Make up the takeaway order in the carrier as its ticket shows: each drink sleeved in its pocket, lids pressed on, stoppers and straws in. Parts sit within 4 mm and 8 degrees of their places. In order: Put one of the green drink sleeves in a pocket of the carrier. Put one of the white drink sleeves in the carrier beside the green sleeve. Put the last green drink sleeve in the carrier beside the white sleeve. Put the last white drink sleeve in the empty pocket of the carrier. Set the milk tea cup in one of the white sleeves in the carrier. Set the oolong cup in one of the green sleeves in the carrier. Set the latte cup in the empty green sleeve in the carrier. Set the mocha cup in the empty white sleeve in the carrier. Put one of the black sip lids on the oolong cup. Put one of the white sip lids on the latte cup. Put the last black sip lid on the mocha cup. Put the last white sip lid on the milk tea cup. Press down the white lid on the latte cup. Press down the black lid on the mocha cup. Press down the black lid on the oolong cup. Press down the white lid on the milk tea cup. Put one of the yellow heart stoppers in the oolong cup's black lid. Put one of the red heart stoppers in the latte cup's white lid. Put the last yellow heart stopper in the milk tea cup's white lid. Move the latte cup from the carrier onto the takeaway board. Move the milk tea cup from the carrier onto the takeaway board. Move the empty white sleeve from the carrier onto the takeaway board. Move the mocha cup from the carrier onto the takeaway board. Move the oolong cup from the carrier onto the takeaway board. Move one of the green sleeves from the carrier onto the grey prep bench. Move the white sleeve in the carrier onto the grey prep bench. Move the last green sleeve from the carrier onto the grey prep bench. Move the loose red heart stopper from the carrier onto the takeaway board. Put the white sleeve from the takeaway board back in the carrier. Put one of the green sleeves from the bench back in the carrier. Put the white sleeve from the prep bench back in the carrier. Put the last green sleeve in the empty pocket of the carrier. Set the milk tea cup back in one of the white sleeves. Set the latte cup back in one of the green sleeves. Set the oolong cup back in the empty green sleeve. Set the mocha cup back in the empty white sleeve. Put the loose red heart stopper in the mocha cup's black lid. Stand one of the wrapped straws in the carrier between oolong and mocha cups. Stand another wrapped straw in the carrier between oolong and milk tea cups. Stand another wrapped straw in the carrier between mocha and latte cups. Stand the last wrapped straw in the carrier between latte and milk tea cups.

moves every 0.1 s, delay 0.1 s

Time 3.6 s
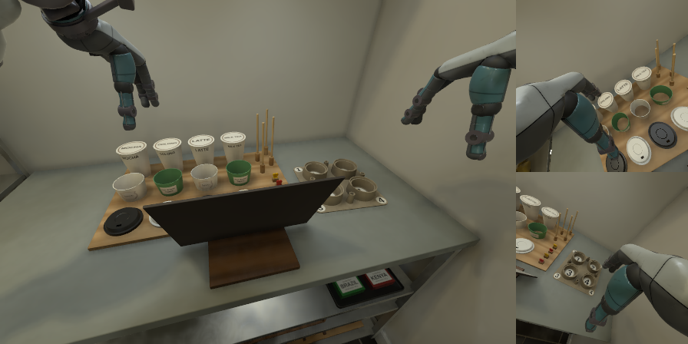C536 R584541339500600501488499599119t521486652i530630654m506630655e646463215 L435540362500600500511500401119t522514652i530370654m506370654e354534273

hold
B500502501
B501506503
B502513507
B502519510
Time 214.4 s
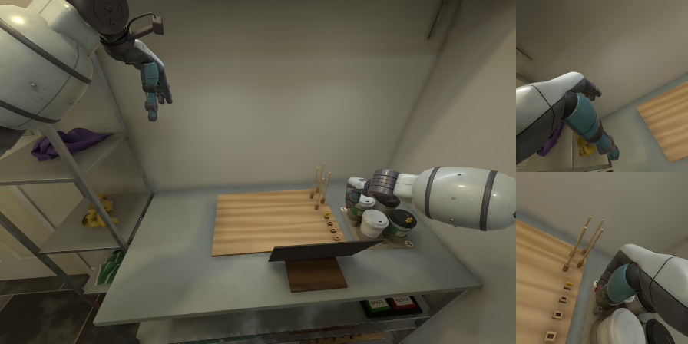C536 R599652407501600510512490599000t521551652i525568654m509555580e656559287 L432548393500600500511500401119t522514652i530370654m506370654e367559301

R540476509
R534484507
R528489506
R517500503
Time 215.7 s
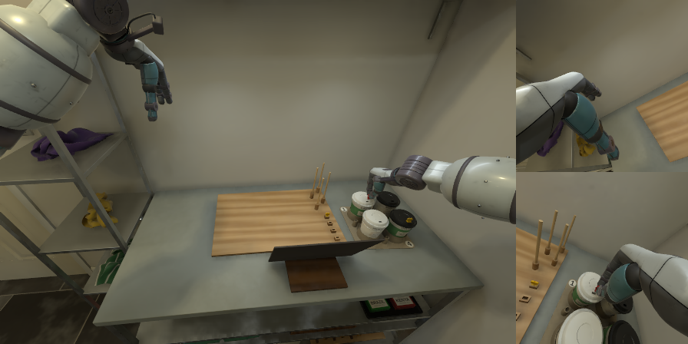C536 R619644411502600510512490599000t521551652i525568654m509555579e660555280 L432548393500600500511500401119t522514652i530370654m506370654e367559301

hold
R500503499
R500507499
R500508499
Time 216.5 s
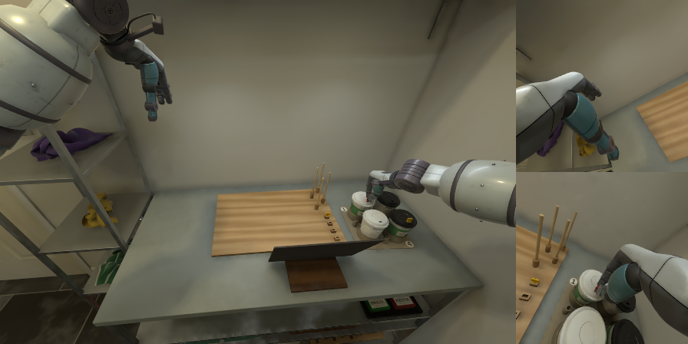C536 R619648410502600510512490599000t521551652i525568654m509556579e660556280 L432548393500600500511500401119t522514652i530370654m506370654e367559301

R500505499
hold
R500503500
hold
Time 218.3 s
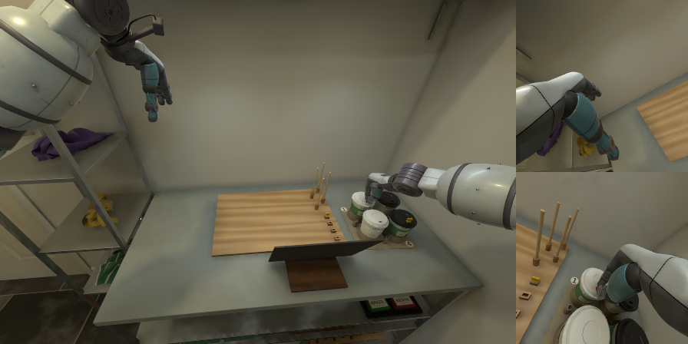C536 R619650411502599510512490599000t521552652i525568654m509556579e660557281 L432548393500600500511500401119t522514652i530370654m506370654e367559301

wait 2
R500501500t502516494i502483493
R500500500t500501500i500499500
Rt500499500i500501500
R501499500
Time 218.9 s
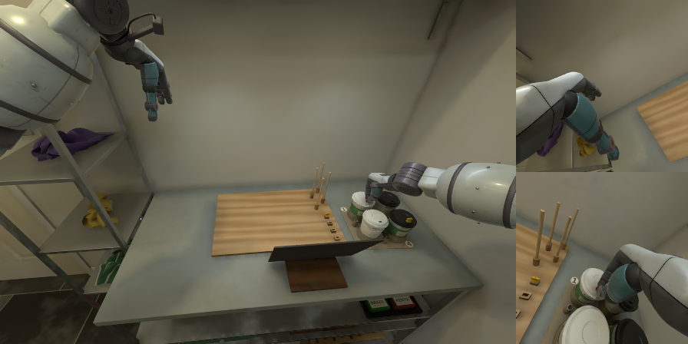C536 R619650411502599510512490599000t520550653i525569655m509556579e660556281 L432548393500600500511500401119t522514652i530370654m506370654e367559301

R501491500t500500499i500500499
R499484500t500500499i500500499
R493484500t501495500i500504500m500500501
R485493500t501489501i499509501m500501504
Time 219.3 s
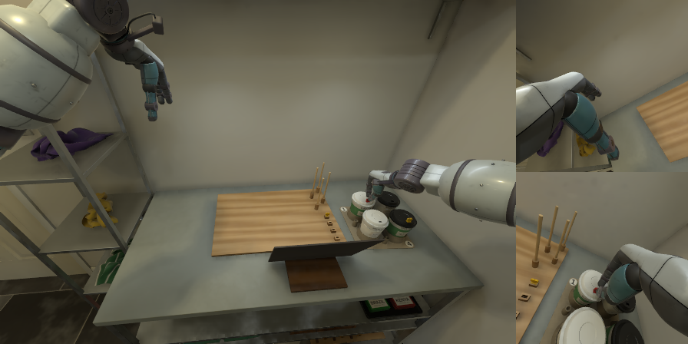C536 R619646411502599510512490599000t521549652i525570654m509556579e660555280 L432547393500600500511500401119t522514652i530370654m506370654e367559301

R474505502m500498508
R465517503t500493501m500498510
R459524504m500499506e486509523
R457527503i499500500m500501504e484510526
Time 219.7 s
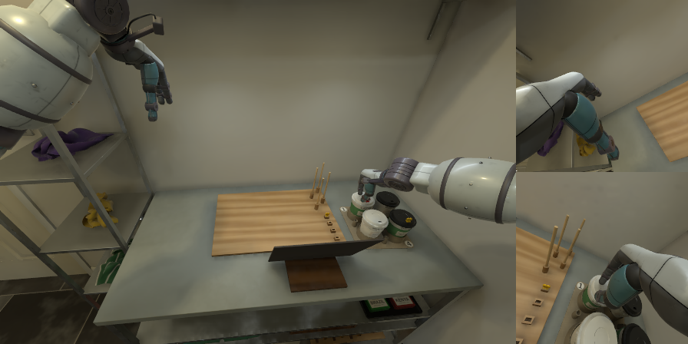C536 R608648411502599510512490599007t521539653i524578655m509554586e658557285 L432548393500600500511500401119t522514652i530370654m506370654e367559301

R456527503m500500503e482513526
R458529502m500500503e481516525
R464526503e482515521
R472527501m500500502e484515517
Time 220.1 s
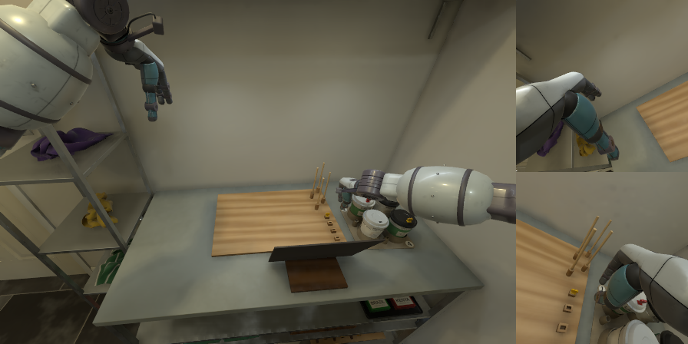C536 R589659412502600510512490599009t521537653i523579655m509554591e650562296 L432547393500600500511500401119t522514652i530370654m506370654e367559301

R483522500e489512511
R492516500e494508505
R498509500e498504502
hold
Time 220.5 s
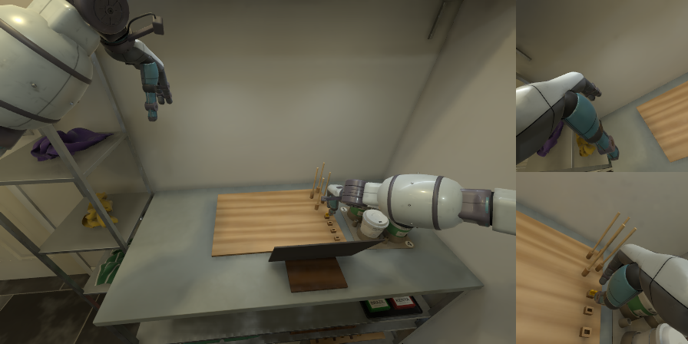C536 R581669413502600510512490599009t521537653i523579655m509554593e645567301 L432548393500600500511500401119t522514652i530370654m506370654e367559301

hold
hold
hold
hold
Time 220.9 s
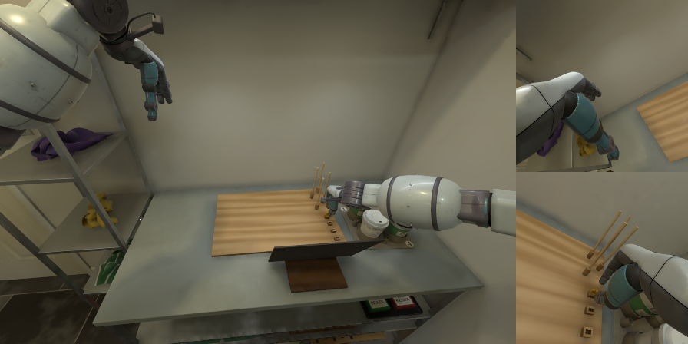C536 R581669413502599510512490599009t521537653i523579655m509554593e645567301 L432547393500600500511500401119t522514652i530370654m506370654e367559301

hold
hold
R499508500500500501500t500504500i500496500
R499515500t500506500i501494500
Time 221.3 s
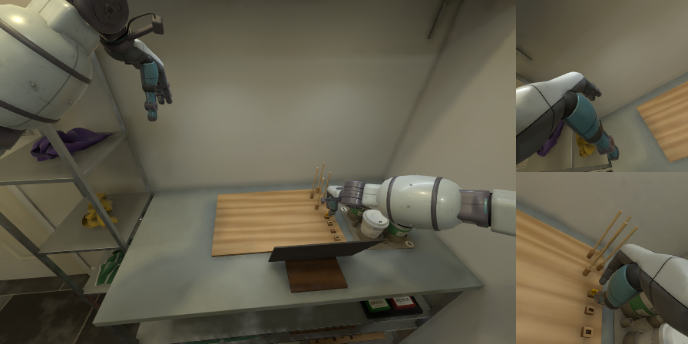C536 R581669413502599510512490599009t521537653i523578655m509554593e645567301 L432547393500600500511500401119t522514652i530370654m506370654e367559301

R499515500i501494500
R499509500t500505500i501494500
Rt500505500i501494500
Rt500505500i501494500
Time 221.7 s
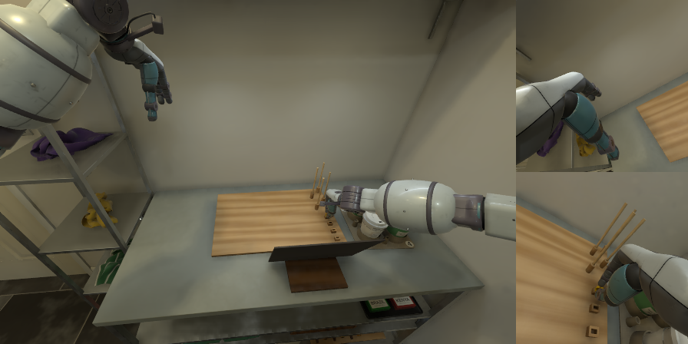C536 R580675413501600510512490599000t521544654i524571655m509554593e643570302 L432547393500600500511500401119t522514652i530370654m506370654e367559301

Rt500505500i500494500
R500501500t500501499i500498499
Rt501513495i502486494m500500498
Rt503526489i505475488m500499496
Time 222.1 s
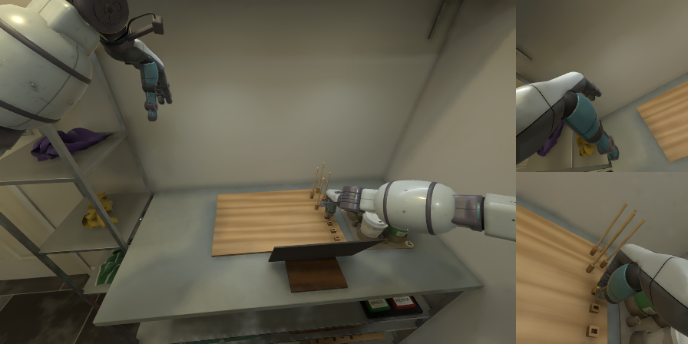C536 R580674413501599510512490599000t521546654i525566656m509554593e643570302 L432547393500600500511500401119t522514652i530370654m506370654e367559301

Rt505535484i507467482
R500499500m500500496
R500495499m500500496
R500490499t505532486m500500496
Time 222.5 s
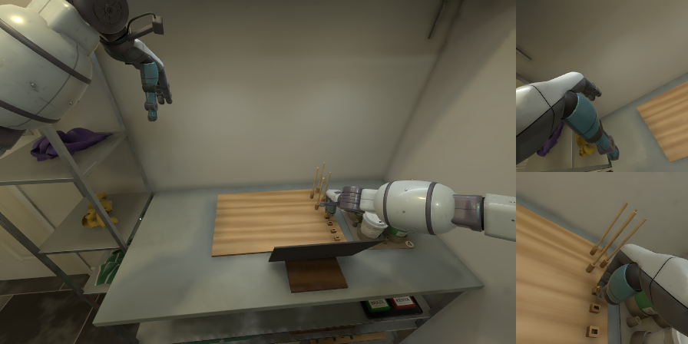C536 R580674413501600510512490599000t521549652i525566655m509554588e643570302 L432548393500600500511500401119t522514652i530370654m506370654e367559301

R501485499m500500496
R502480498
R509471494m500500496e511483490
R517463487499501500500e518478481
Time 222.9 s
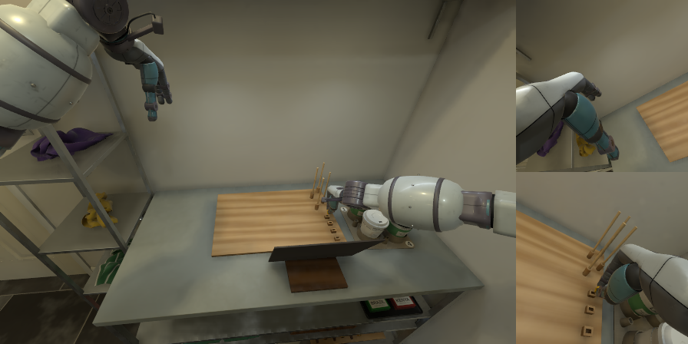C536 R581667412501599510512490599000t521549652i525566655m509554584e645568300 L432548393500600500511500401119t522514652i530370654m506370654e367559301

R526462479m500500497e525479470
R534469472500501500500m500501498e528482462
R540474469
R541476468500501500500m500502498
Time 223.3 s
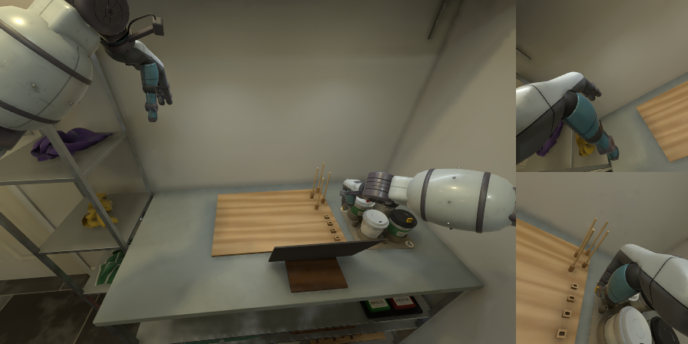C536 R594652402502599510514489598000t521549652i525566655m509555580e655559288 L432548393500600500511500401119t522514652i530370654m506370654e367559301

R541480467499502500500
R540482468
R536486472
R530493477499501500500
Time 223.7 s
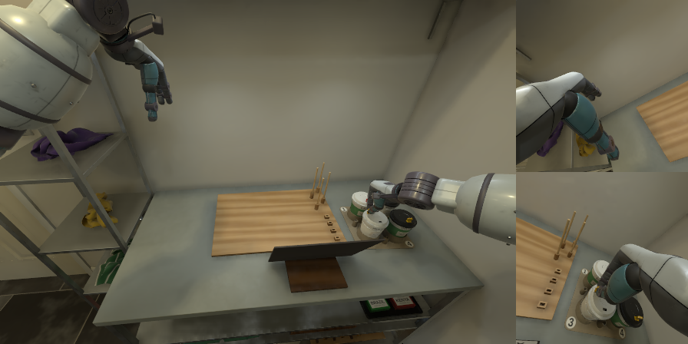C536 R612643388502599510516490598000t521549652i525566655m509556578e666554268 L432548393500600500511500401119t522514652i530370654m506370654e367559301

R520502485
R510508492
R504508497500500500500
R501503500
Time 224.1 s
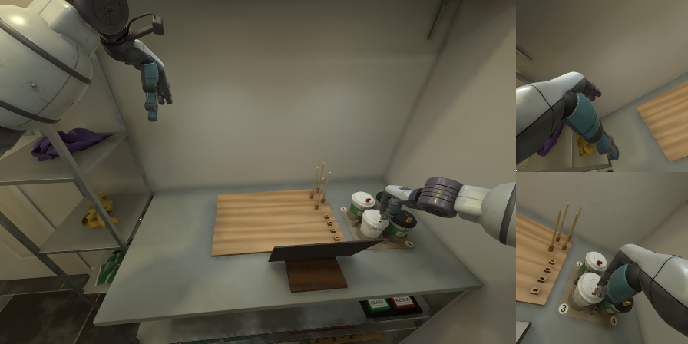C536 R619644382502600510516490598000t521549652i525566655m509556578e669552258 L432548393500600500511500401119t522514652i530370654m506370654e367559301

hold
hold
hold
hold
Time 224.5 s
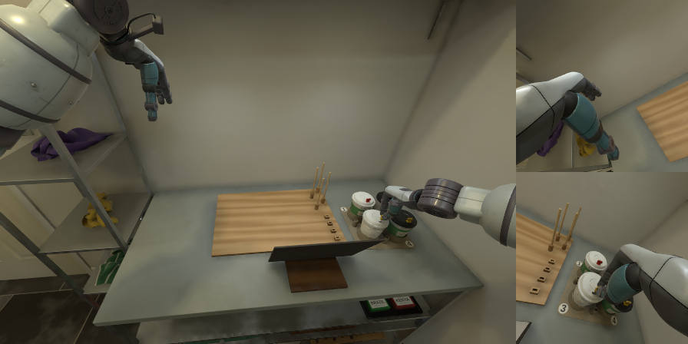C536 R619644383502599510516490598000t521549652i525566655m509556578e669552257 L432548393500600500511500401119t522514652i530370654m506370654e367559301

hold
R501504501499499500500
R501507501
R500507501500499500500
R500505501500499500500
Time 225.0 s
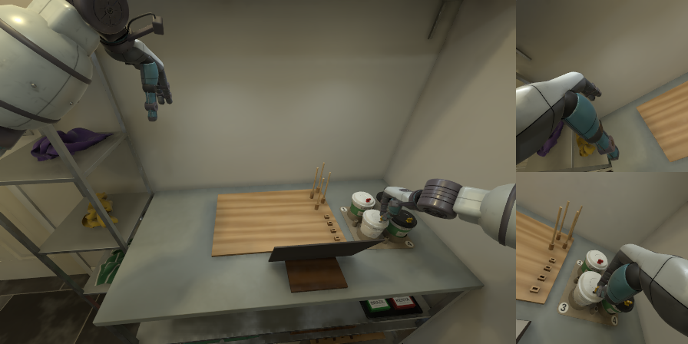C536 R619646383502600509515491598000t521549652i525566655m509556578e669553258 L432548393500600500511500401119t522514652i530370654m506370654e367559301

R500504500
R500505500
R500505500
R500505500
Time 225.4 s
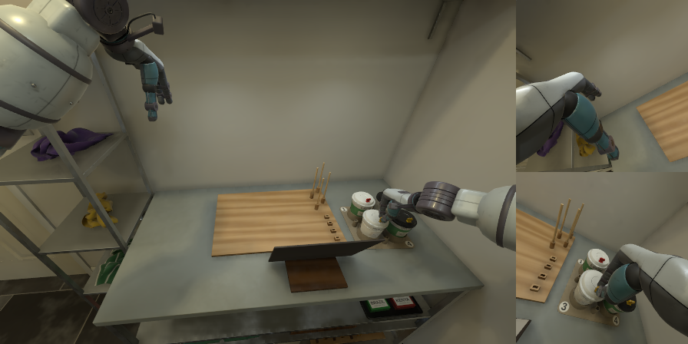C536 R619648383502600509515491598000t521549652i525566655m509556578e669553259 L432548393500600500511500401119t522514652i530370654m506370654e367559301

Rt507531486
hold
hold
R500506500
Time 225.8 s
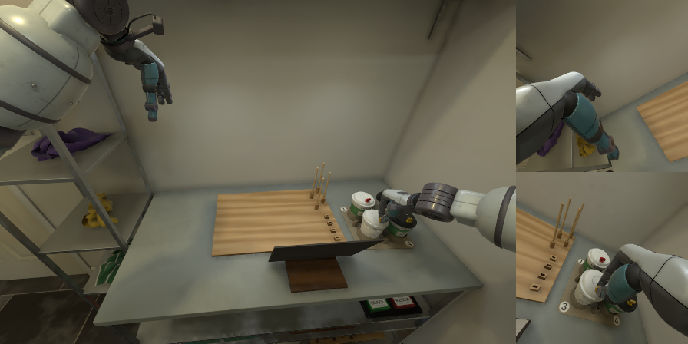C536 R619649383502600509515491598000t521549652i525566655m509556578e669553259 L432548393500600500511500401119t522514652i530370654m506370654e367559301

R500509500
R500510499
R501511499
R501512500
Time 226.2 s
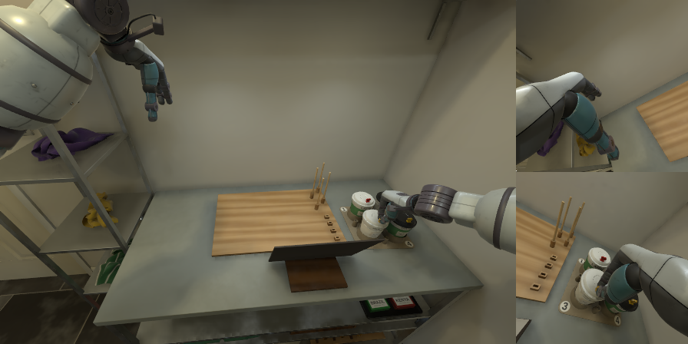C536 R619650383502600509515490598000t521549652i525566655m509556578e669554260 L432548393500600500511500401119t522514652i530370654m506370654e368559301

R501512500t505531485
hold
hold
R501509500
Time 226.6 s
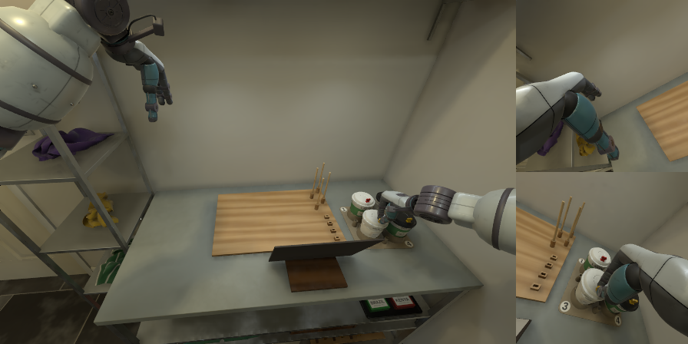C536 R619651384502599510515490598000t520550652i525566655m509556578e669554261 L432548393500600500511500401119t522514652i530370654m506370654e368559302

R501506500
R501504500
R501501500
hold
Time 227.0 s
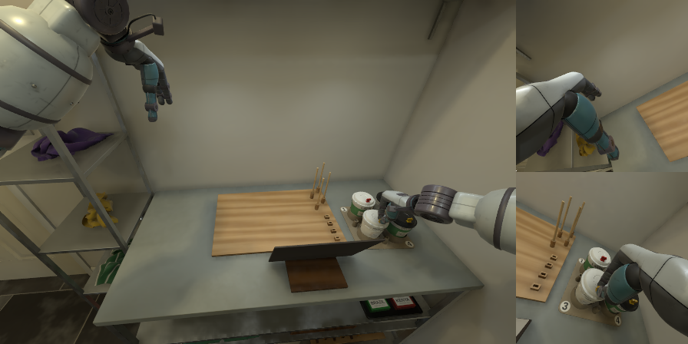C536 R619650383502600509515491598000t521550652i525566655m509556578e669554259 L432548393500600500511500401119t522514652i530370654m506370654e367559301

hold
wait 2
R500500500t504524490i505475488
Rt501508497i501491497
Rt500499500i500501500
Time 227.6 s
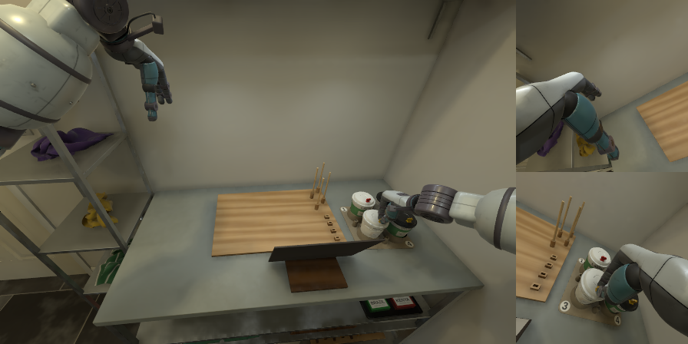C536 R619650383502600509515491598000t521549652i525567655m509556578e669554259 L432547393500600500511500401119t522514652i530370654m506370654e367559301

R500498500
R500489500
R502479502t501500500i500500499
R508473510499500500500t501497500i500502500
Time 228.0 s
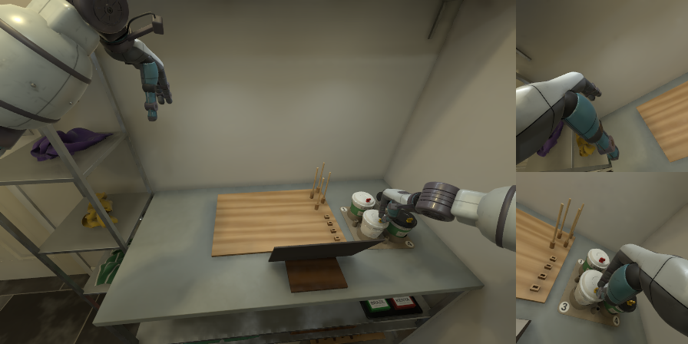C536 R619647383502600509515491598000t520548652i525568655m509556578e669553258 L432547393500600500511500401119t522514652i530370654m506370654e367559301

R515473520498501500500t501492500i499508500m500499506
R523475532498501500500t500489501i498511500m500499505e496495514
R529477540497501500500t500491501i499510500m500500507e494496520
R531477543497501500500i499506500m500497506e492496525
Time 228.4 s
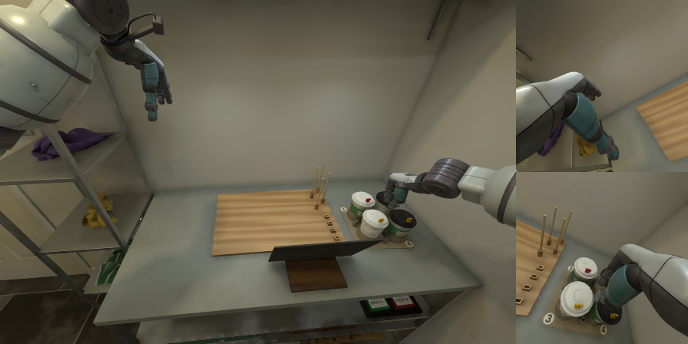C536 R627635394502600507516493599006t521539653i524576655m509555583e668552261 L432547393500600500511500401119t522514652i530370654m506370654e367559301

R532479542497501500500m500497506e490496528
R532476542498502500500m499500506
R531476542498502500500m500500503
R531479541497501499500m500501502
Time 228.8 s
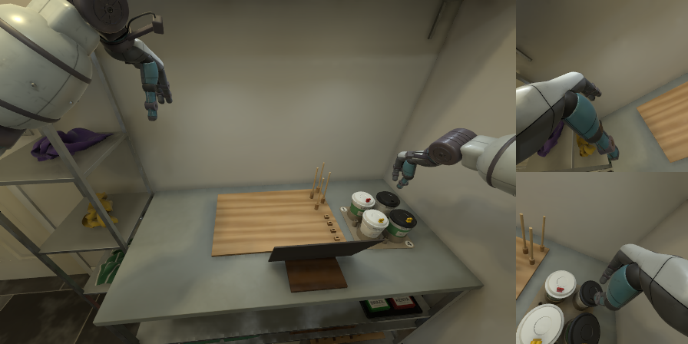C536 R641625412501600502518498598011t521536653i523580655m509553591e664550273 L432547393500600500511500401119t522514652i530370654m506370654e367559301

R531478542497501499500m500501502
R531478543497502499500
R531480542498502499500
R527485537498501499500e472496540
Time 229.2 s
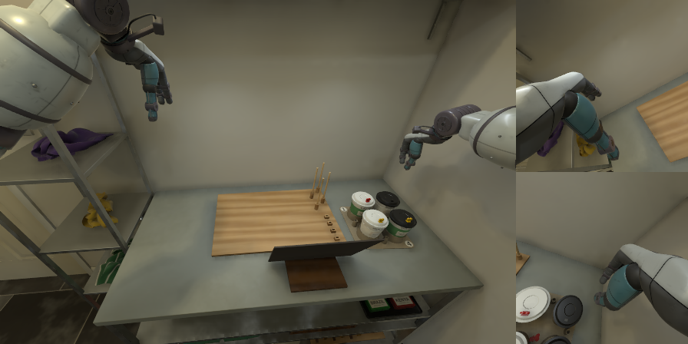C536 R654615430500600496519504598011t521536653i523580655m509554593e655549289 L432548393499600500511500401119t522514652i530370654m506370654e367559301

R523491530499501499500e473497536
R515500520
R508507509500501499500
R504508502
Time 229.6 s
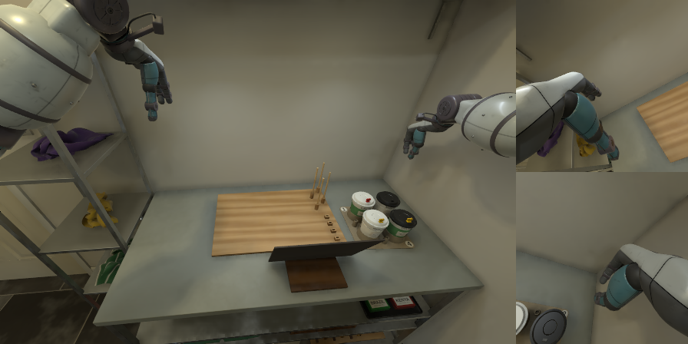C536 R662613441500600494520506598011t521536653i523580655m509555593e644548304 L432548393500600500511500401119t522514652i530370654m506370654e367559301

R502503501
hold
hold
hold
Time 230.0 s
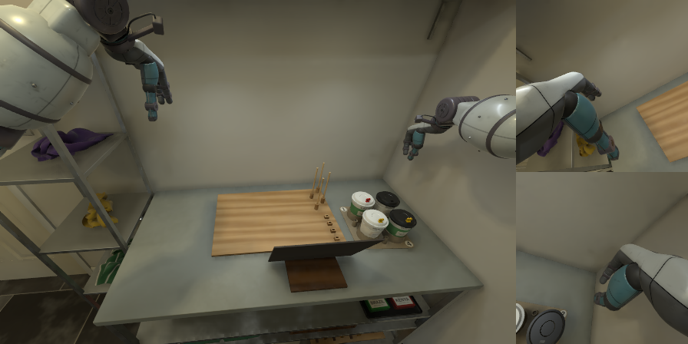C536 R663614441500600494521505598011t521536653i523580655m509555593e643549306 L432548393500600500511500401119t522514652i530370654m506370654e367559301

hold
hold
Rt500495501i500507502m500500505
Rt500480503i499523503m499506527
Rt500466502i506537501m497534552
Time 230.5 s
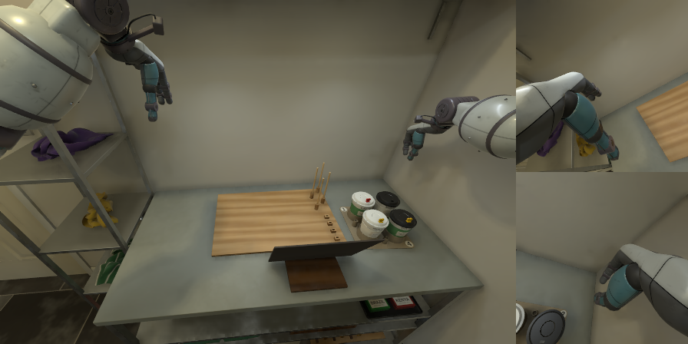C536 R663614441501600494521505598013t521535653i523582655m509554594e643549306 L432548393500600500511500401119t522514652i530370654m506370654e367559301

Rt501463499i506537497m497559551
Rt501469496i507525497m501565532
Ri507514497m504544509
Ri505506499m503522501
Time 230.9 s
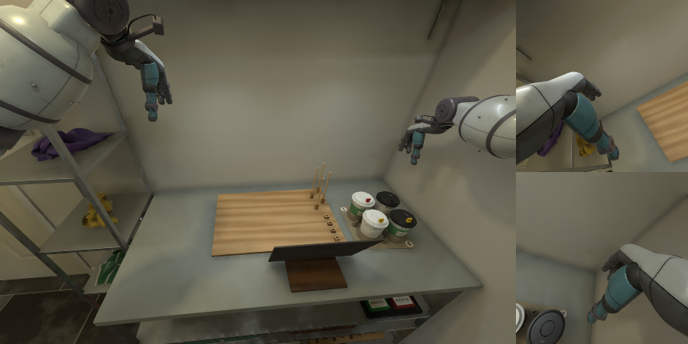C536 R663614441501600494521505598101t522495654i529624655m506609654e643549306 L432548393500600500511500401119t522514652i530370654m506370654e367559301

hold
hold
R496498498500497500500t500505502i500498501m500498500
R490498495500494500500i500495501m500495500
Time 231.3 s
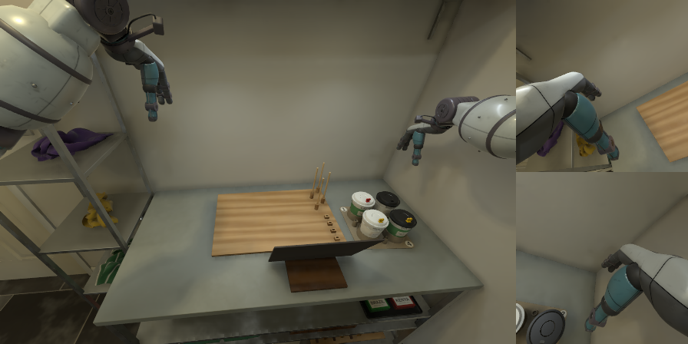C536 R663614441501600494521505598119t522486652i534630654m509630655e643549306 L432548393500600500511500401119t522514652i530370654m506370654e367559301

R485503492500491500500
R481510489501488501500i500498500m500501500
R476518486501485501500t499507501i500502499m500498500
R473522485500483501500t499499500i501507498m500499500
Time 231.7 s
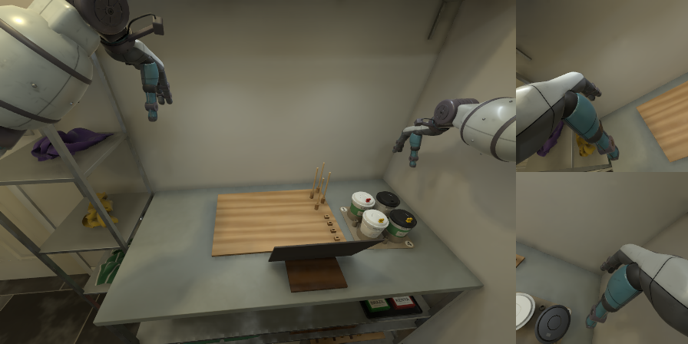C536 R657615438501600495507505600111t522492654i533620656m509626655e647550302 L432548393500600500511500401119t522514652i530370654m506370654e367559301

R471524485500482501500t500498500i501505498m501500500
R470524484501482501500t500508501i500501499m500496500e508508489
R470524484501482502500t500499500i500505499m500499500e506508491
R470524484500481502500t500498500i500505498m500501500e503509495
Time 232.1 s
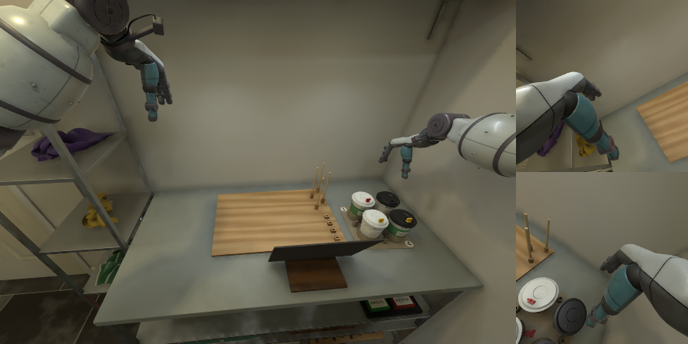C536 R644625432503600497481504598108t522494654i533620657m509625655e651554296 L432548393500600500511500401119t522514652i530370654m506370654e367559301

R471525484500481501500i501508497m500501500
R471525484500482501500
R471525484500482502500m500499500
R471526484500482502500
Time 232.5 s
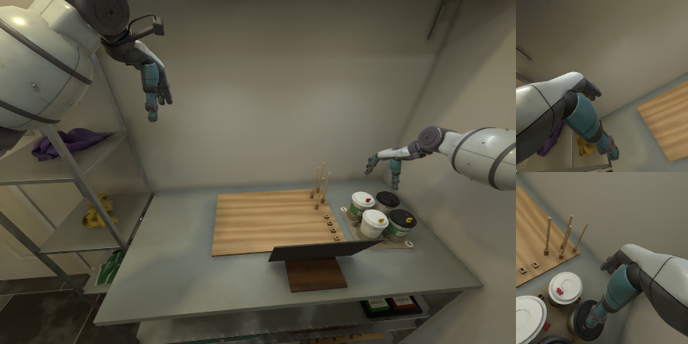C536 R632636425503600498455503589110t521493654i533621656m509625655e652559294 L432548393500600500511500401119t522514652i530370654m506370654e367559301

R473527486501484501500
R478526489501486501500
R486522493500491501500
R494516497499496501500
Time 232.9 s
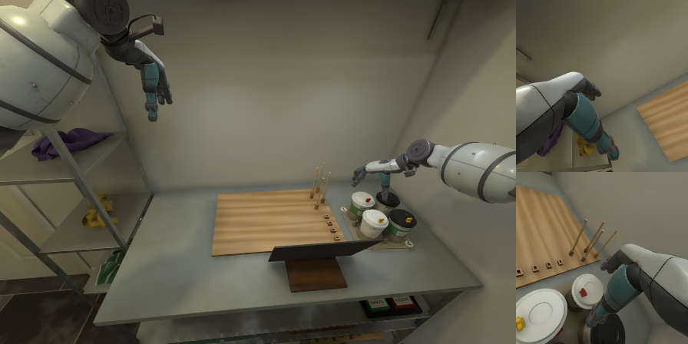C536 R620647419502600500434501575110t521492654i534621656m509625655e651565293 L432548393500600500511500401119t522514652i530370654m506370654e367559301

R498508499
hold
hold
hold
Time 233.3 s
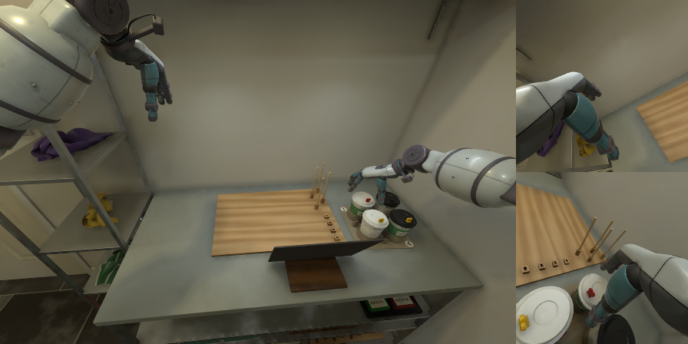C536 R618651418501600500432501573110t521492654i534621656m509625655e650567294 L432548393500600500511500401119t522514652i530370654m506370654e367559301

hold
hold
R500513500t500501500i500503499m500497500e498501503
R499525499501500499500t500503500i500502499m500496500
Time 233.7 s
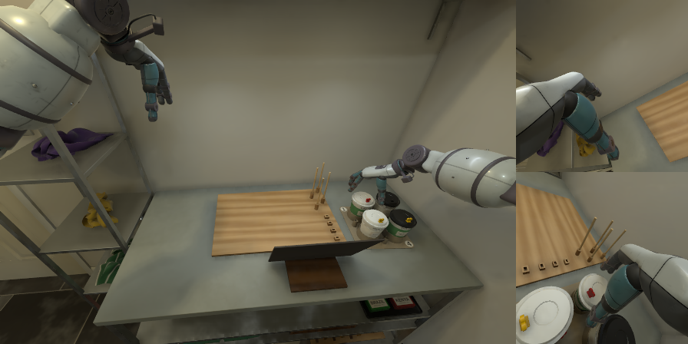C536 R618652418501600500432501573110t521493654i534621656m509624655e650567294 L432548393500600500511500401119t522514652i530370654m506370654e367559301

R499524499i500502499
R500514500i500503498m500498500
R501506500t500498500i500508498m500500499
Rt500504501i500506499m500498500
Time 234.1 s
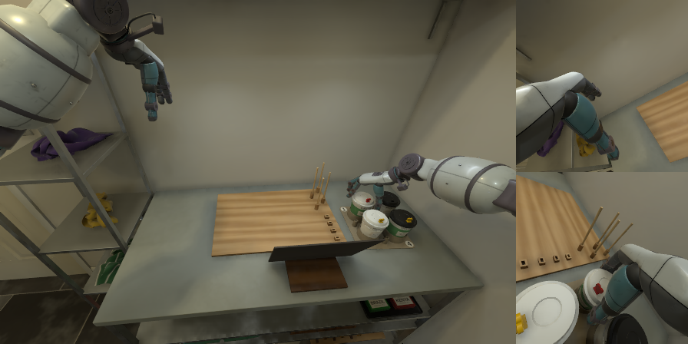C536 R618660418501600500432501573104t521495654i533619657m509621655e649569295 L432548393500600500511500401119t522514652i530370654m506370654e367559301

Rm500498500
R500499501t500506501
Rt500505500i500499500m500497500
Rt500497498i500500499m500501500
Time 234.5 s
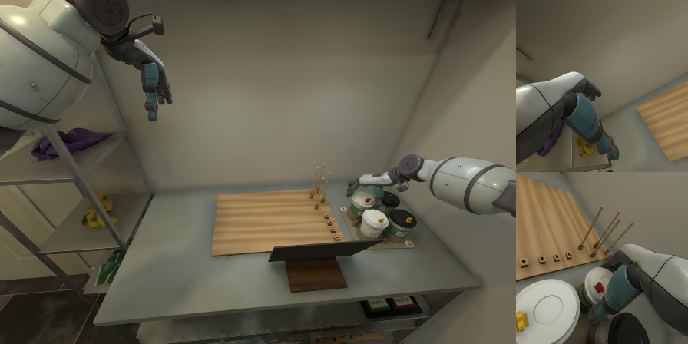C536 R618661418502600500432501573101t522500655i533624655m509619655e649570295 L432548393500600500511500401119t522514652i530370654m506370654e367559301

Rt500495498i500498499
Ri500497499
Rt500498500
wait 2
Rt500505500i501496500m500497500
Rt500508500i501492500m500493500
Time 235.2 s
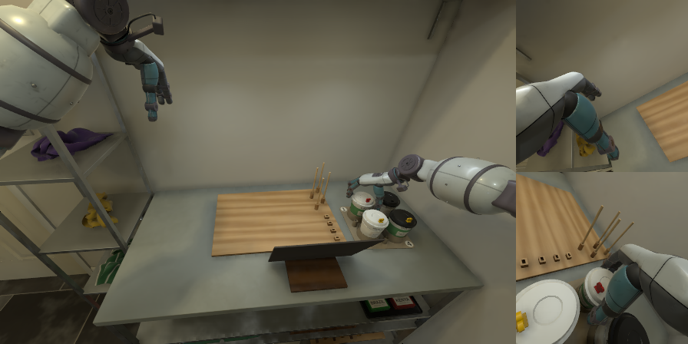C536 R618661418502600500432501573103t521496653i533620654m509620655e649570295 L432548393500600500511500401119t522514652i530370654m506370654e367559301

Rt500510500i500490500m500490500
Rt500511500i500490500m500489500
Rt500501500i500499500m500495500
Rt500502501i500498501m500502500
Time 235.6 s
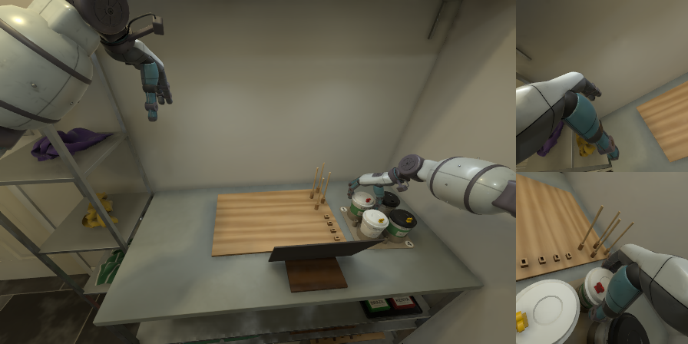C536 R618661418502600500432501573085t522505653i534611654m509610655e649570295 L432548393500600500511500401119t522514652i530370654m506370654e367559301

Rt500506501i499496501m500501500
Rt500510501i499494501m500499500
Rt500509500
R499500501
Ri500494500
hold
R500500500t501508500
hold
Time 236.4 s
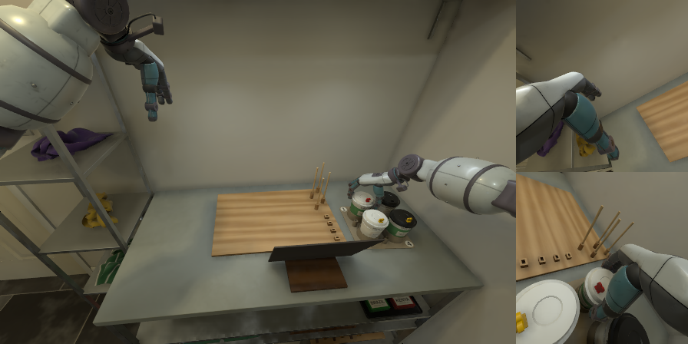C536 R618661418502600500432501573084t521505653i534611655m509610655e649570295 L432548393500600500511500401119t522514652i530370654m506370654e367559301

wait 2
R500498500
R500495500
R500492500
R500490500
R500489500
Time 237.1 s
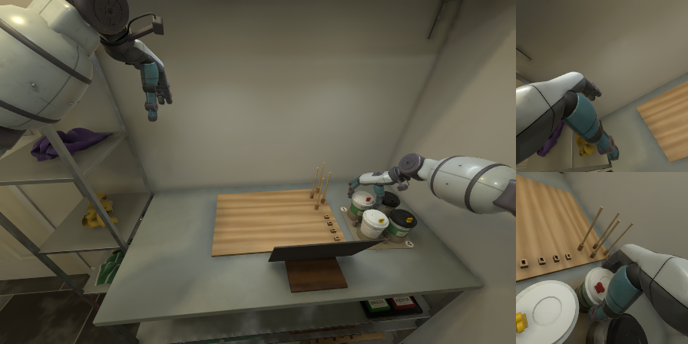C536 R618659418502600500432501573084t521506653i534611655m509610655e649569295 L432548393500600500511500401119t522514652i530370654m506370654e367559301

R500487500
R499489500
hold
hold
